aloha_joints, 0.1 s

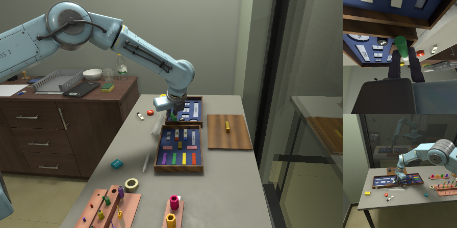R joints 3 68 -21 64 34 69 49, 730 -71 60, 14 38 -92, -94 35 1, 15. Torso joints 506. Camera 241 -637 486, 56 66 -50, 74 -67 -6
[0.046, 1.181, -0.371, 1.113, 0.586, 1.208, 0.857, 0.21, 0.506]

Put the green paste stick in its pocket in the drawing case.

[-0.020, 1.236, -0.427, 1.001, 0.670, 1.166, 1.113, 0.14, 0.506]
